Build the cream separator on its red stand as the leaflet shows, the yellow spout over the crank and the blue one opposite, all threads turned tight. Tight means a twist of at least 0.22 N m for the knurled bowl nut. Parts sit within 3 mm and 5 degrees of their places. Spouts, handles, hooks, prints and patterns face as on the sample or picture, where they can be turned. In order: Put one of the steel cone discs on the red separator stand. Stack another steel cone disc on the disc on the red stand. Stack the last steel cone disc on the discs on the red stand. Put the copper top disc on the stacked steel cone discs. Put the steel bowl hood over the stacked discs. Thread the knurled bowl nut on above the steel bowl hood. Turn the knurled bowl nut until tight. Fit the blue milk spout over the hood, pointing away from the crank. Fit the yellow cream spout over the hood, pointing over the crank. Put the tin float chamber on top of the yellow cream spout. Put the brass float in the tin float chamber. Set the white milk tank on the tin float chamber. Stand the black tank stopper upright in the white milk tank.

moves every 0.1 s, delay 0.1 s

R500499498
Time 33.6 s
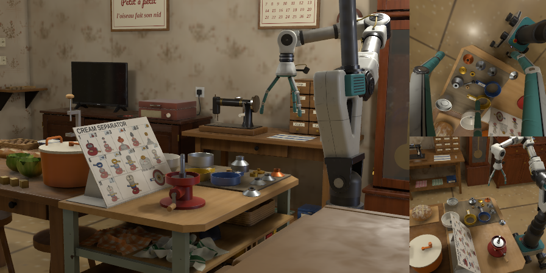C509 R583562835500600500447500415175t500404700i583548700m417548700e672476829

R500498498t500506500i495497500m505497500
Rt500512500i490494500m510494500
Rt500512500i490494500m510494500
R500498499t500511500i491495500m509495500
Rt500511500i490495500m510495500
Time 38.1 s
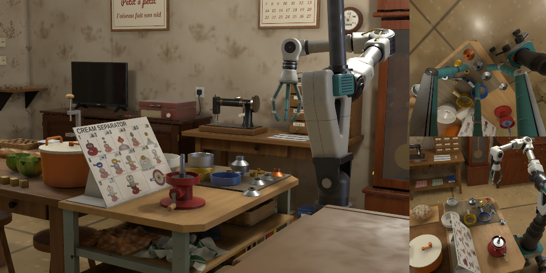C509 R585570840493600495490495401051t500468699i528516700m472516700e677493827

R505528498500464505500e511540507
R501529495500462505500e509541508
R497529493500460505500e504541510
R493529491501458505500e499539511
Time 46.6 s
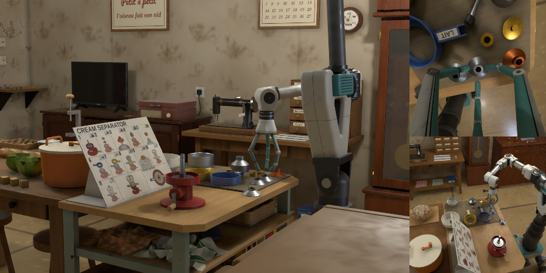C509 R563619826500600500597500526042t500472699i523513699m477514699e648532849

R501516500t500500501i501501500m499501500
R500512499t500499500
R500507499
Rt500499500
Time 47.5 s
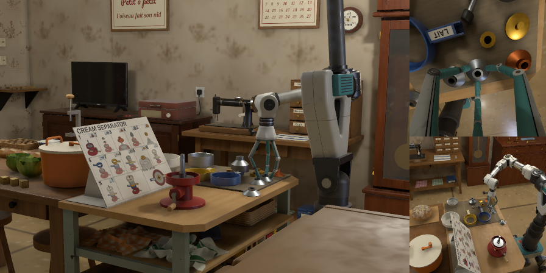C509 R563626827500600500597500526042t500473700i524514700m476514700e647533849

Rt500505500i495497500m505497500
Rt500505500i495497500m505497500
Rt500505500i495497500m505497500
Rt500501499i498498499m502499499
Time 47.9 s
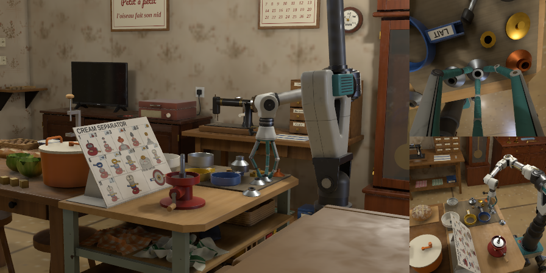C509 R563626827500600500597500526030t500479700i519511700m481511700e647533849

R500499499t500507497i490494496m510495496
hold
R500498499m509495497
R500491499t500506499
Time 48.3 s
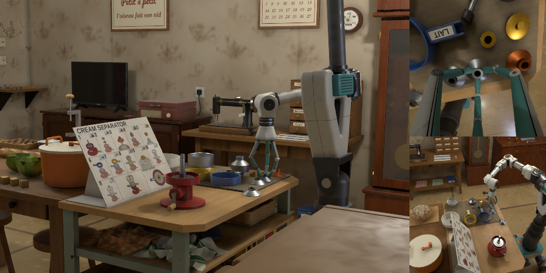C509 R563625827500600500597500526024t500481698i516509698m484509698e647533849

R499482497e501494499
R491470489t500506499i492496498e494490502
R483462479t500507498i491495497m509494497
R471460467t500508498i490493497m511494497
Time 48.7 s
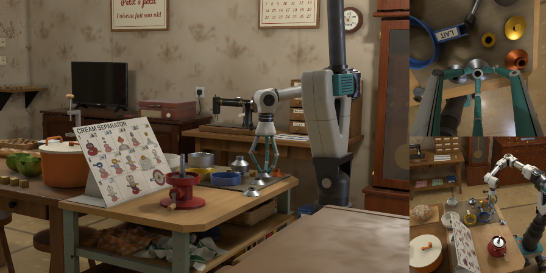C509 R562619825499600500597501526023t500482699i516509698m485509698e647532849

R463462458500500499500t500509497i488492496m512493496
R458466452t500510497i487492496m513492496
R455470449t500512497i485492495m514491495
R454474448t500513496i484491494m516490494e431489499
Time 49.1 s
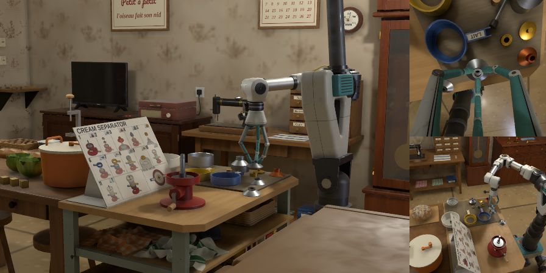C509 R550607812500600500597500526022t500482699i516509699m485509699e631528852

R454476447i483490493m517490493e431489495
R454477447t500514495i482489492m519489492e431487490
R454477447t500515495i480488492m520488492
R453477448t500516494i479487491m521487491
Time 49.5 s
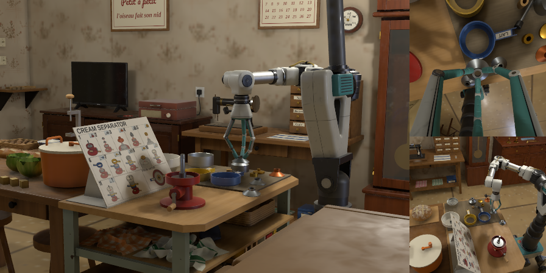C509 R535600795501600500597499526022t500483698i515509698m485509699e607525850

R453477447t500517494i478486491m523486490
R454477447t500518494i477486490m524486490
R454477447e440488469
R454477447e444485466
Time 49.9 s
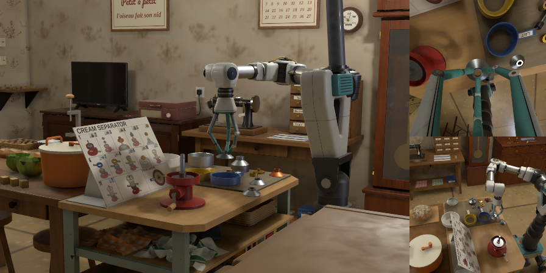C509 R519592778501600500597499526021t500483698i515509698m485509699e583521842

R454477448
R454478448
R454478447
R454479447
